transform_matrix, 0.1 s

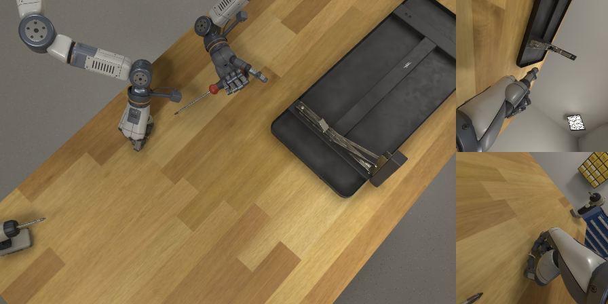R 477 55 -5, 0 0 -100, 92 -40 0, 8, tips 18 31 106, 18 63 107, 6 43 74, -10 40 66, -22 39 59. L 399 339 146, 85 11 52, -40 -52 76, 0, tips 66 -95 80, 22 -36 65, 5 -33 66, -12 -32 66, -28 -38 70. Camera 956 315 1205, -33 -2 -94, 4 100 -3
right matrix: 0.397 0.918 -0.001 0.477 0.918 -0.397 0.004 0.055 0.003 -0.003 -1.000 -0.005; gripper: 0.008; thumb: 0.018 0.031 0.106; index: 0.018 0.063 0.107; middle: 0.006 0.043 0.074; ring: -0.010 0.040 0.066; little: -0.022 0.039 0.059
left matrix: -0.348 -0.397 0.849 0.399 0.850 -0.516 0.107 0.339 0.395 0.759 0.517 0.146; gripper: 0.000; thumb: 0.066 -0.095 0.080; index: 0.022 -0.036 0.065; middle: 0.005 -0.033 0.066; ring: -0.012 -0.032 0.066; little: -0.028 -0.038 0.070

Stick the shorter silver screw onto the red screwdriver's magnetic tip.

right matrix: 0.396 0.918 -0.006 0.475 0.918 -0.396 0.004 0.056 0.002 -0.007 -1.000 -0.006; gripper: 0.002; thumb: 0.018 0.035 0.106; index: 0.018 0.059 0.108; middle: 0.006 0.043 0.073; little: -0.021 0.040 0.059
left matrix: -0.348 -0.396 0.850 0.400 0.851 -0.514 0.108 0.339 0.394 0.761 0.516 0.146; thumb: 0.064 -0.096 0.080; index: 0.022 -0.039 0.059; middle: 0.005 -0.037 0.059; ring: -0.011 -0.033 0.062; little: -0.028 -0.038 0.069
